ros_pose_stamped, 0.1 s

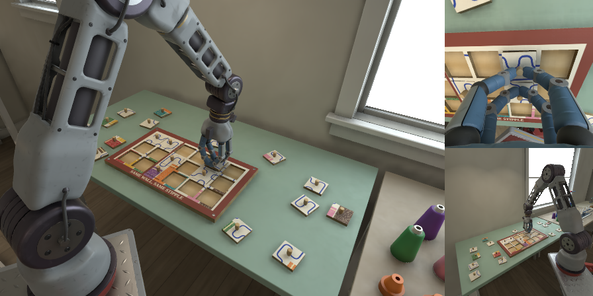R 527 -410 48, 2 12 -99, -84 -54 -8, 6, tips 18 -9 147, 18 13 147, -18 5 146, -18 -5 145. Base. Camera -123 -160 604, 74 -32 -59, -39 -92 1
pose: {position: {x: 0.5273, y: -0.4098, z: 0.0479}, orientation: {x: -0.878, y: 0.474, z: 0.021, w: 0.059}}
gripper: {position: 0.0059}
thumb: {thumb_x: 0.0182, thumb_y: -0.0093, thumb_z: 0.1466}
index: {index_x: 0.0184, index_y: 0.0126, index_z: 0.1469}
middle: {middle_x: -0.0184, middle_y: 0.0051, middle_z: 0.1458}
ring: {ring_x: -0.0184, ring_y: -0.0054, ring_z: 0.1454}
base: {forward: 0.0000, left: 0.0000, turn_left: 0.000}

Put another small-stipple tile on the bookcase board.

pose: {position: {x: 0.5269, y: -0.4109, z: 0.0445}, orientation: {x: -0.879, y: 0.474, z: 0.018, w: 0.051}}
gripper: {position: 0.0000}
thumb: {thumb_x: 0.0182, thumb_y: 0.0053, thumb_z: 0.1398}
index: {index_x: 0.0184, index_y: -0.0093, index_z: 0.1369}
middle: {middle_x: -0.0184, middle_y: -0.0124, middle_z: 0.1363}
ring: {ring_x: -0.0184, ring_y: 0.0114, ring_z: 0.1361}
base: {forward: 0.0001, left: 0.0001, turn_left: 0.000}
